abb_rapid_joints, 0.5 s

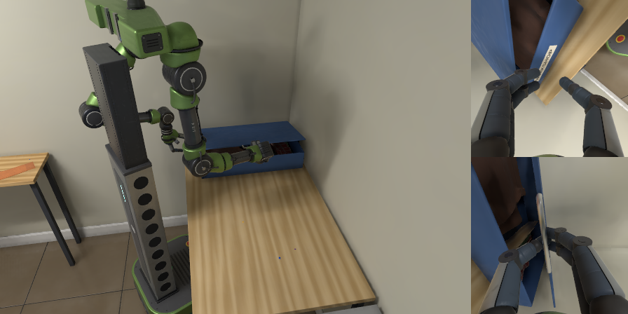R joints 2 -3 87 40 -71 -77, 522 -44 984, 41 90 -15, 6 14 99, 0, tips 0 -6 142, 12 -2 144, -12 -2 144. L joints -3 -49 128 0 -82 3, 231 218 940, 60 0 -80, -80 1 -60, 30, tips 0 24 145, 12 -23 146, -12 -23 147. Torso joints 797. Base. Camera -367 -1204 1963, 45 68 -59, 83 -56 -1
T_ROB_R: MoveAbsJ [2.5,-3.1,87.0,40.2,-70.9,-77.1], vmax, fine, tool0;
T_ROB_R: g_MoveTo 0.0;
T_ROB_R: Set_thumb [0.0,-5.7,142.1];
T_ROB_R: Set_index [11.5,-2.1,143.8];
T_ROB_R: Set_middle [-11.5,-1.7,143.7];
T_ROB_L: MoveAbsJ [-3.2,-48.7,127.8,-0.2,-82.0,2.8], vmax, fine, tool0;
T_ROB_L: g_MoveTo 29.9;
T_ROB_L: Set_thumb [0.0,24.3,145.4];
T_ROB_L: Set_index [11.5,-22.8,146.3];
T_ROB_L: Set_middle [-11.5,-22.7,146.6];
Set_torso [796.8];
Set_base [0.0,0.0,0.0];

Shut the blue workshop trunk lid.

T_ROB_R: MoveAbsJ [3.2,-3.0,84.7,40.8,-69.7,-79.0], vmax, fine, tool0;
T_ROB_R: Set_thumb [0.0,6.5,134.2];
T_ROB_R: Set_index [11.5,-10.5,138.9];
T_ROB_R: Set_middle [-11.5,-10.1,138.7];
T_ROB_L: MoveAbsJ [-3.4,-48.8,127.8,-0.2,-81.9,3.1], vmax, fine, tool0;
T_ROB_L: g_MoveTo 29.8;
T_ROB_L: Set_thumb [0.0,24.4,145.4];
T_ROB_L: Set_index [11.5,-22.9,146.2];
T_ROB_L: Set_middle [-11.5,-22.8,146.5];
Set_base [-0.2,-0.2,0.0];
